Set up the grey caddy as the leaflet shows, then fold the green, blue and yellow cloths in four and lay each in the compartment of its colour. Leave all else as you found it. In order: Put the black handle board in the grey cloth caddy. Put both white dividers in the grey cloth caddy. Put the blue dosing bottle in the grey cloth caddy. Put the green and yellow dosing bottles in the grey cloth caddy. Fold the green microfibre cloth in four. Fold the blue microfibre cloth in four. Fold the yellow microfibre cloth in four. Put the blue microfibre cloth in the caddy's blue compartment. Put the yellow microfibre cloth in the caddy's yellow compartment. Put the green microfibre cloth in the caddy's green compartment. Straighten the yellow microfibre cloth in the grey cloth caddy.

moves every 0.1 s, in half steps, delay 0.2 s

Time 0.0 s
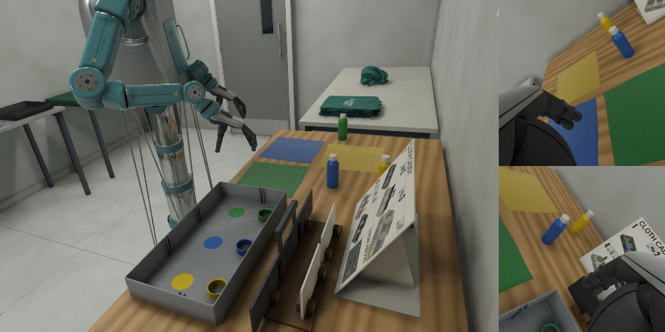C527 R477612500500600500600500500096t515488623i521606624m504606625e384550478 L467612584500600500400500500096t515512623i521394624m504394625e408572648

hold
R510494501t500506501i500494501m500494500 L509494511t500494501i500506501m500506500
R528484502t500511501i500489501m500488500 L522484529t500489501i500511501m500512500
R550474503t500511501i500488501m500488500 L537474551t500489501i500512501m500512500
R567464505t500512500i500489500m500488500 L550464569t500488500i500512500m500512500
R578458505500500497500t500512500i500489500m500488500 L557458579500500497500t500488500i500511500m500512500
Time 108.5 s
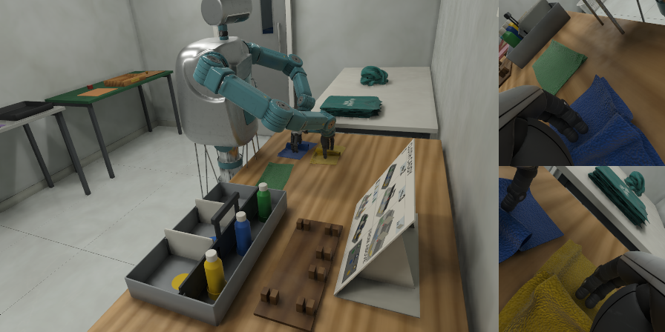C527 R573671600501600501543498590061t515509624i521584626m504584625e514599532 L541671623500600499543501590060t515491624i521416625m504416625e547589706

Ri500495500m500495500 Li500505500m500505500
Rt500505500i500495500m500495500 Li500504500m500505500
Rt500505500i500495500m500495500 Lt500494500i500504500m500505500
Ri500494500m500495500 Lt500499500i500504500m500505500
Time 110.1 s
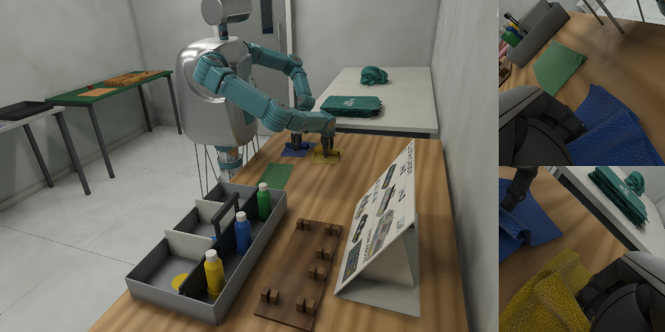C527 R573671600501600501543498590028t515517624i521560626m504560625e514599532 L541671623500600499543501590039t515490624i521435625m504439625e547589706

Rt500508500i500493500m500495500 Li500503500m500505500
Rt501508500i500492499m500495500 Lm500505500
Rt501508500m500495500 Li500503500m500505500
Rt501503500i500496499m500495500 Lm500505500
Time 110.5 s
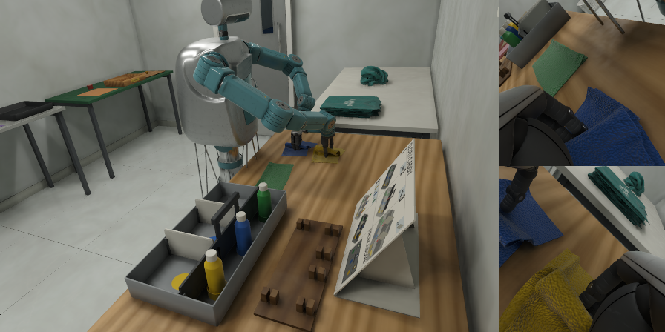C527 R573671600501600501543498590016t514523625i521553626m504553625e514599532 L541671623500600499543501590034t515490624i521439625m504445625e547589706

Rt501514497i499494498m500497498 Li500503500m500505500
Rt502526492i498486494m500494496 Lm500504500
Rt504534487i497481490m501492495 Li500503501
Rm501491495
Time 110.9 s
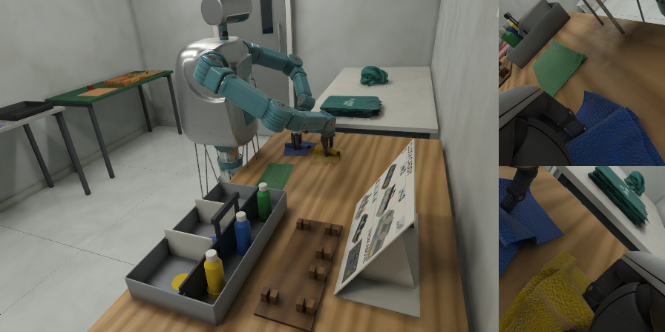C527 R573671600501600501543499590002t515530624i521545624m504547624e514599532 L541671623500600499543501590028t515491624i521443625m504452625e547589706

Li500503500
Rt504532487 Li500505500
Ri497482490m501491495 Li500505500
Rt504532487 Li500506499
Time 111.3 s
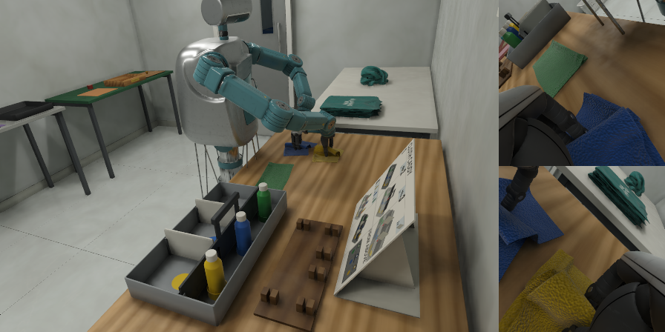C527 R573671600501600501543498590000t515531624i521545624m504546624e514599532 L541671623499600498543502590026t515491624i521447625m504453625e547589706

Rt504533487 Lt500486499m500501499
Rm503491496 Lt501474497i499510495m501505497
Lt503464493i498516492m501509496
Rt504533486 Lt503466491i498516492m501509496
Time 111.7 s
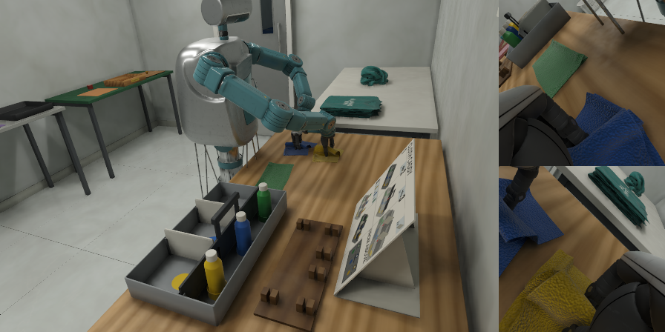C527 R573671600501600501543498591000t515532624i521546624m503546624e514599532 L541671623500600499543501590018t515486624i521453625m504454624e547589706

Li498514493
Lt503473491i498514492
Lt503470490i498514492m501506496
hold
